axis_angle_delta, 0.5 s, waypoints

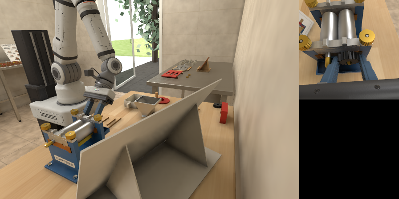R 370 -188 956, -1 -71 -71, -100 2 0, 39. Base. Camera 786 -554 1245, -39 83 -39, 91 41 -2

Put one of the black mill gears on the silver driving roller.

position: 0.0 -0.1 0.1; rotation: -0.79 0.33 0.52 0.3; gripper: 5.4
base: 0.1 0.0 0.0
